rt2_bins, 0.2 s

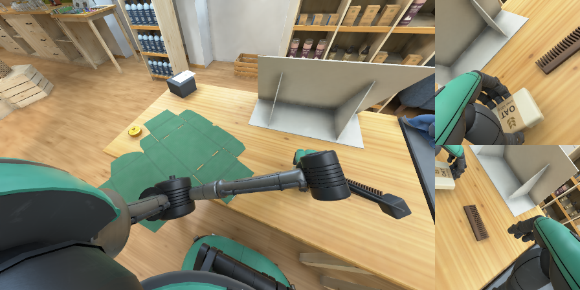R 388 -369 164, 0 0 -100, 86 50 0, 96, tips 15 -12 123, 21 106 124, 4 106 125, -13 107 122, -28 104 102. L 426 -99 52, 0 0 -100, -98 21 0, 49, tips 15 -14 124, 21 -78 125, 4 -78 125, -13 -78 121, -28 -74 109. Base. Head 24 40. Camera 178 34 471, 52 30 -79, 39 -92 -9

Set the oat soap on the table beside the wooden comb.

0 128 128 128 128 128 128 0 128 128 128 128 128 128 128 128 128 128 128 128 128 128 128 113 99 125 128 128 133 163 128 128 128 128 128 128 128 128 128 128 128 128 128 128 128 128 128 128 128 128
